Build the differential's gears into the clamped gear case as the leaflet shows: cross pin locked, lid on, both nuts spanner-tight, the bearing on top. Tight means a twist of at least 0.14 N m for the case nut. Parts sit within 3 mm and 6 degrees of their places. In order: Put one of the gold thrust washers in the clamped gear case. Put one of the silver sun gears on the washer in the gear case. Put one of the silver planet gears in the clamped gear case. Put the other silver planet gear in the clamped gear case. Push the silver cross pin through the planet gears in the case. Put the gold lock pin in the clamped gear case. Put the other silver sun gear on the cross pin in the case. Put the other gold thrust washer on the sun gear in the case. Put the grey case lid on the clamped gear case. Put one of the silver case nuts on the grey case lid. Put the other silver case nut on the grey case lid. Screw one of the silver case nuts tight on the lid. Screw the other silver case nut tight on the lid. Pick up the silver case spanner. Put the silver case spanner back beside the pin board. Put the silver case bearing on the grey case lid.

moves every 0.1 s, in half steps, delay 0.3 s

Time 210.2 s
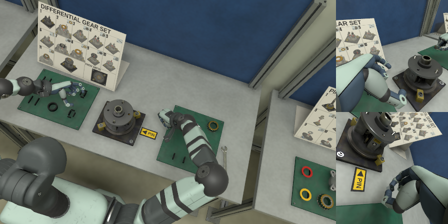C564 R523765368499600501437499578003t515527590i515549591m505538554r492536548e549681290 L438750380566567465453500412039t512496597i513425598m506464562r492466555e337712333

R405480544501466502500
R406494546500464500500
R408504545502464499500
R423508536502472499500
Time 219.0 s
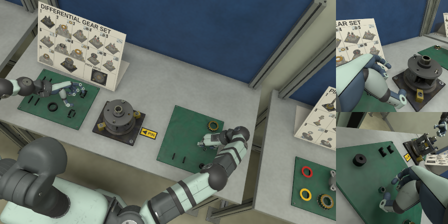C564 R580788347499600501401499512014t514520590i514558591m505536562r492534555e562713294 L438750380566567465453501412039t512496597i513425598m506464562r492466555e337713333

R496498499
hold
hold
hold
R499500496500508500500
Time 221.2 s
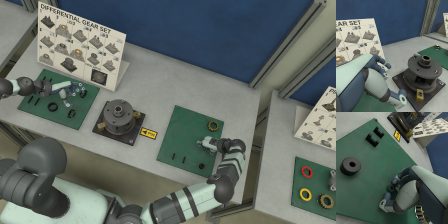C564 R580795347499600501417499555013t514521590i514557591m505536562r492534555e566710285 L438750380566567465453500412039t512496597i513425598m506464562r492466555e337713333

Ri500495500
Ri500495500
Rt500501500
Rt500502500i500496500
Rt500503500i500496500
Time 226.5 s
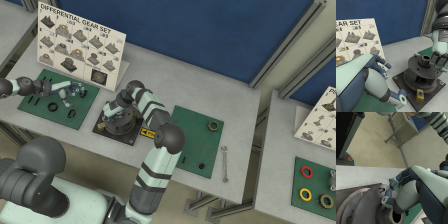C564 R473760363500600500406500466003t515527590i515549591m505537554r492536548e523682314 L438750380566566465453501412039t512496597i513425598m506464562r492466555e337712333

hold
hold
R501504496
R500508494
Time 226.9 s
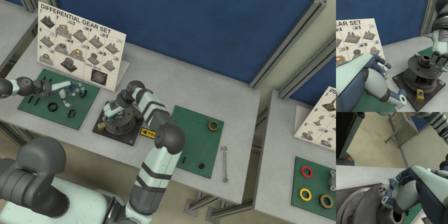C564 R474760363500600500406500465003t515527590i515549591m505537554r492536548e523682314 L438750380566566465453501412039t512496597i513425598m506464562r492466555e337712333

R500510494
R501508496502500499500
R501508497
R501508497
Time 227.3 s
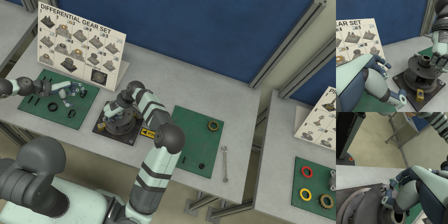C564 R474761363500600499406499465003t515527590i515549591m505537554r492536548e523683314 L438750380566566465453500412039t512496597i513425598m506464562r492466555e337712333

R501510497
R501510497
R501508497
R501506497500504500500
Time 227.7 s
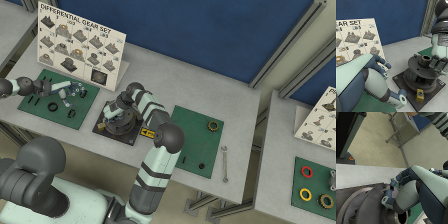C564 R474763362500600500406500465003t514527590i515548591m505537554r492536548e523683315 L438750380566566465453501412039t512496597i513425598m506464562r492466555e337712333

R501502497500510500500
R501500497500516500500
R501500497500526500500
R501500497500534500500
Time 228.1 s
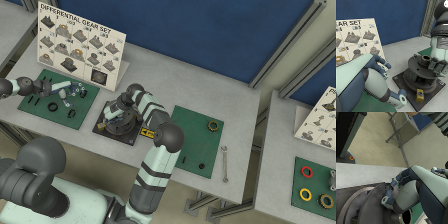C564 R474765363500600500406500467004t515526590i515548591m505537554r492536548e523683315 L438750380566566465453501412039t512496597i513425598m506464562r492466555e337712333

R501500497500536500500e527498485
R501500497500536500500
R503500497500538500500
R501500497502538499500
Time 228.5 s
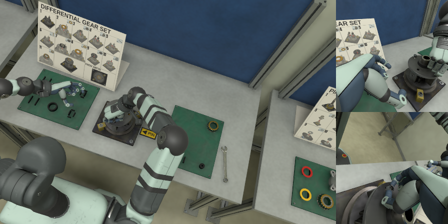C564 R474765363500600500401500490004t514526590i515548591m505537554r492536548e527682312 L438750380566566465453501412039t512496597i513425598m506464562r492466555e337712333

R501498497503538501500
R503498497501536502500
R501498497500536500500
R501500497500538500500
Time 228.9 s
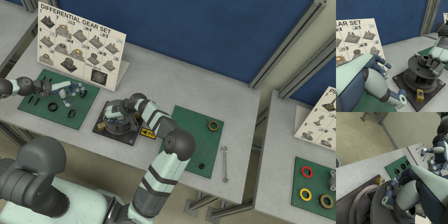C564 R474765363500600500401500514003t514526590i515548591m505537554r492536548e531680308 L438750380566566465453500412039t512496597i513425598m506464562r492466555e337712333

R501500497500538500500
R503498497500534500500
R503498497500528500500
R501500497500522500500
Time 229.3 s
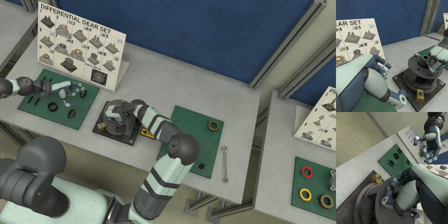C564 R474765363499600500409499541003t514526590i515548591m505537554r492536548e533678305 L438750380566566465453500412039t512496597i513425598m506464562r492466555e337712333

hold
R503498497503506501500t502504500
hold
hold
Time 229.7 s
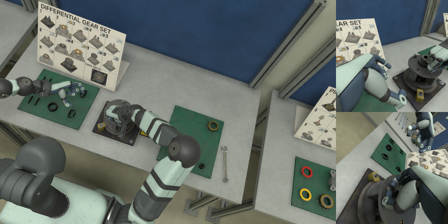C564 R474765363500600500418500557004t513526590i515548591m505537554r491536548e532677304 L438750380566566465453501412039t512496597i513425598m506464562r492466555e337712333

R502500499500500500500t502503499
Rt500501499i500499499
Rt500500499i500501500
Rt500499500
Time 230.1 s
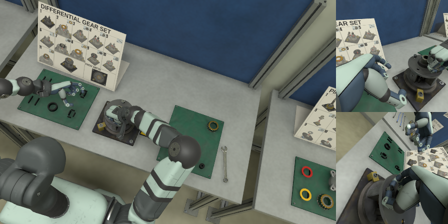C564 R474765363500600501418499558004t514526591i515548591m505537554r491536548e533677303 L438750380566566465453501412039t512496597i513425598m506464562r492466555e337712333

Rt500499500i500501500
Rt500498500i500502500
Rt500496500i500503500
Rt500493501i499508500m500499502r500500502
Rt500495500m500500505r500500504
Rt500498500m500500505r500500505
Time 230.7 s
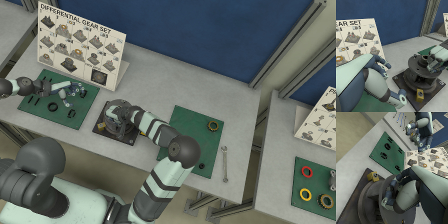C564 R474765363500600501418499558009t513523590i515551591m505537554r492536548e533677304 L438750380566566465453501412039t512496597i513425598m506464562r492466555e337712333

R504496499t501501500m500500505r500498507
R502488499m500500504r500498506
R502478499r500498506
R502468499m500500502
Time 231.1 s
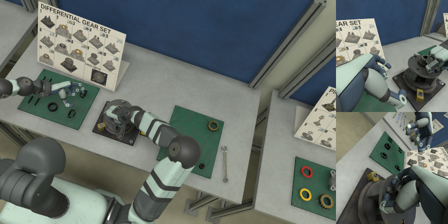C564 R474765363500600501418499558015t514519591i514558591m505537560r491534554e533677303 L438750380566566465453501412039t512496597i513425598m506464562r492466555e337712333

R501462496r500500501
R501458496r500501498
R501460496r500501497
R501474497
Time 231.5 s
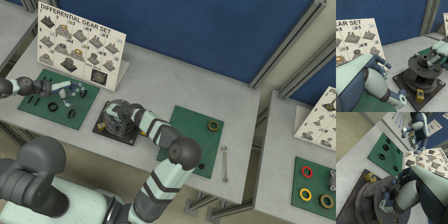C564 R475759363500600501418499558014t514520591i514558591m505537562r492533559e532674300 L438750380566566465453500412039t512496597i513425598m506464562r492466555e337712333

hold
hold
hold
hold
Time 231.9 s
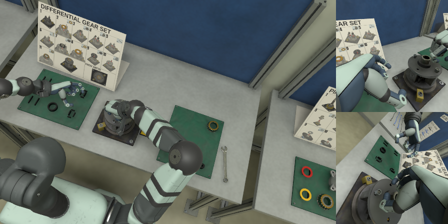C564 R475754363500600501418499558014t514520591i514558591m505537562r491534556e532672298 L438750380566566465453501412039t512496597i513425598m506464562r492466555e337712333

hold
R501500496
R501500496
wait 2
Ri500501501
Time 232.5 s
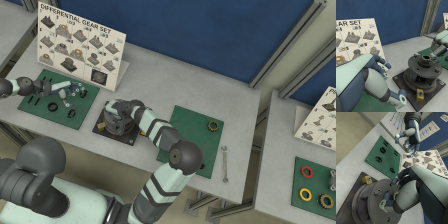C564 R474754363500600501418499558014t514520591i514558591m505537562r491534556e532672298 L438750380566566465453501412039t512496597i513425598m506464562r492466555e337712333

R501498496t511506502i499508504m500500504r500499501
Rt529520500i500529507m498509527r500500515
Rt539536491i504549499m497545543r498519538
Rt532548478i506548491m498582525r495562540
Rt508550471i507534484m500583496r494585512
Rt496536476i506516488r496570489
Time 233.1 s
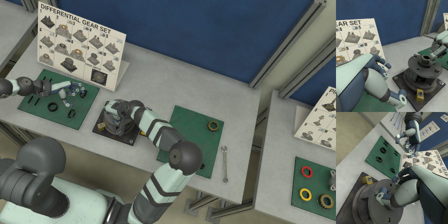C564 R474754362500600501418499558021t548543590i515596597m502558601r491539583e532672298 L438750380566566465453501412039t512496597i513425598m506464562r492466555e337712333

Rt488520487i503504496m501512492r499527488
Rt492504499i499491509m500495504r500504496
Rt495489508i493466522m499463517r501483510
Rt491476512i492440522m500427501r503442508
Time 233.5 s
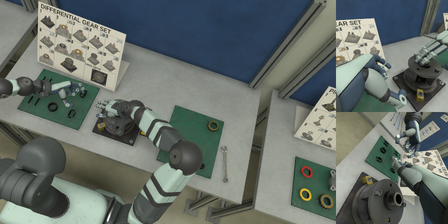C564 R474754362500600501418499558022t551586562i522618584m503624590r486616588e532672298 L438750380566566465453501412039t512496597i513425598m506464562r492466555e337712333

Rt483466508i495435512m502423470r505422480
Rt474463498i499452501m503449461r505438460
Ri501475496m502483472r503473463
Rt488484496i501491498
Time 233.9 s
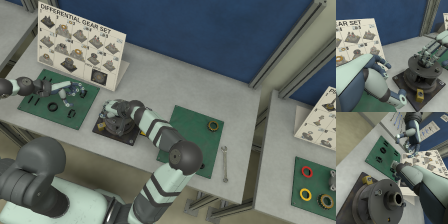C564 R474754362500600501418499558000t540566574i513565608m503554595r489560596e532672298 L438750380566566465453501412039t512496597i513425598m506464562r492466555e337712333

Rt494494497i501496499m500499495r500499494
Rt498498499i500498499m500500495r500500496
R501502496502496506500t499499499r500501496
R499504492506492513500t499499499
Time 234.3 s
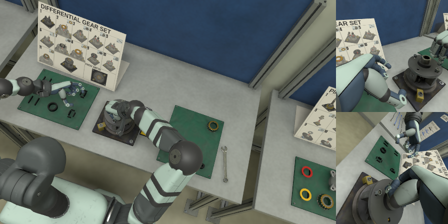C564 R474754362500600501418499558000t520539569i514542605m505537566r492533559e532672298 L438750380566566465453501412039t512496597i513425598m506464562r492466555e337712333

R499508490511486520500i500501500
R500512487514482523500i500501500
R499514485515482525500t499500500i500501500
R498514488515482527500t499500500e549554503
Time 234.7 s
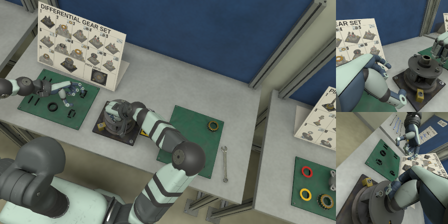C564 R474755362491600505416490553000t519537568i515539604m505537562r492534555e537675298 L438750380566566465453501412039t512496597i513425598m506464562r492466555e337712333

R497516491512484523500i500501500e542552505
R499516490510488518500i500501500e530544507
R500518494506492511500
R501520497i500501500
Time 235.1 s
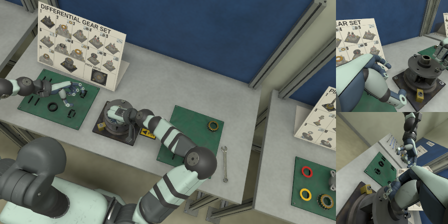C564 R472758360471595513413468538000t518537567i515538604m505537562r492534555e547685298 L438750380566567465453500412039t512496597i513425598m506464562r492466555e337713333

R508514510
R513504521i500501500
R516500524
R524500528
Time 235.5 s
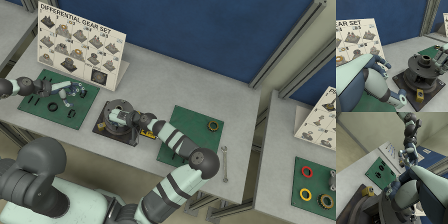C564 R473762360468594513413465536000t518537568i515537604m505537562r492534555e549690300 L438750380566567465453501412039t512496597i513425598m506464562r492466555e337712333

R531500523i499501500
R532502506i499498500
R517500482
R500496468
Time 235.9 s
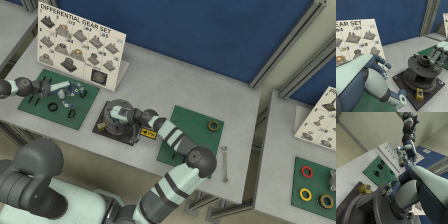C564 R476762365468594513413465536000t518537567i515540604m505537562r492534555e549691301 L438750380566566465453500412039t512496597i513425598m506464562r492466555e337712333

R487496466
R479498469i500499500
R479498486i500501501
R484500503i500502501
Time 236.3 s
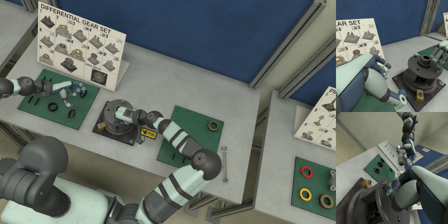C564 R477762361468594513414465536000t518537567i515537603m505537562r492534555e551690298 L439750380566567465453500412039t512496597i513425598m506464562r492466555e337713333

R494500515
R503500522
R513498525
R520498529
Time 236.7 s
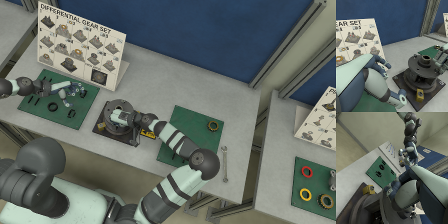C564 R474762361468594513413465536000t518537567i515539604m505537562r492534555e549689299 L438750380566566465453501412039t512496597i513425598m506464562r492466555e337712333

R525500519
R523500499i500496499
R512498479i500496499
R500496468i500499499
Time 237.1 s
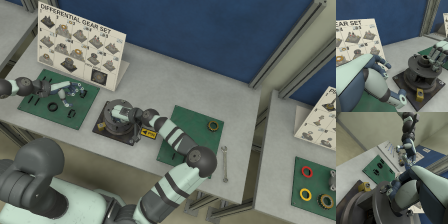C564 R476762365468594513413465536000t518537567i514543605m505537562r492534555e549691301 L438750380566566465453500412039t512496597i513425598m506464562r492466555e337712333

R487498468
R477498468i500499500
R477498482i499504502
R483498499i499504502
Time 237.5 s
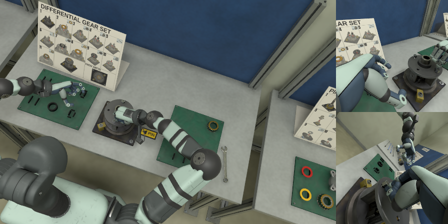C564 R478762361468594513414465536000t518537567i515537603m505537562r492534555e550690298 L439750380566567465453500412039t512496597i513425598m506464562r492466555e337713333

R492500515i500501500
R502500525
R513500527
R521500525i500501501
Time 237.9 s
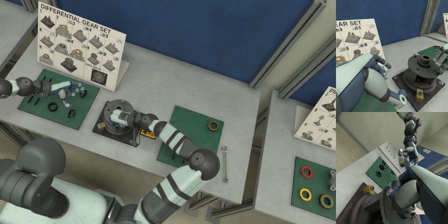C564 R473762361468594513413465536000t518537567i515540605m505537562r492534555e549689299 L438750380566566465453501412039t512496597i513425598m506464562r492466555e337712333

R525500511i500499500
R520498496
R510498480i500495499
R499498471i500496499e512502485
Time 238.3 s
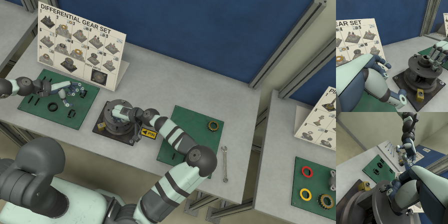C564 R477762365468594513413465536000t518537567i514544606m505537562r492534555e549690301 L438750380566566465453500412039t512496597i513425598m506464562r492466555e337712333

R489500468i501497499
R478500465i500497499
R470498468i500498499
R475494489
